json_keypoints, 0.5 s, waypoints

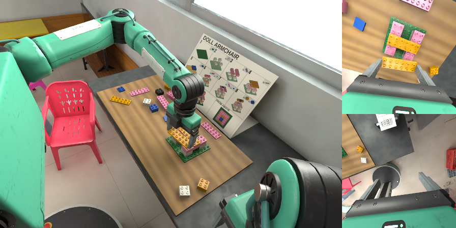R 443 -334 268, 0 0 -100, 0 -100 0, 110. L 539 51 98, 0 0 -100, 35 -94 0, 95. Base. Camera 288 -346 642, 34 64 -69, 92 -39 8
{"right": {"points": [442.9, -334.5, 387.6, 442.6, -269.4, 267.7, 442.6, -399.4, 267.6]}, "left": {"points": [539.0, 50.7, 218.4, 559.2, -2.9, 98.3, 519.5, 105.0, 98.4]}, "base": [0.0, 0.0, 0.000]}

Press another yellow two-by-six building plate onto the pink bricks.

{"right": {"points": [442.7, -334.5, 387.7, 442.6, -269.5, 267.6, 442.6, -399.5, 267.7]}, "left": {"points": [558.3, 59.4, 204.9, 569.1, 8.4, 84.8, 550.0, 111.7, 85.1]}}
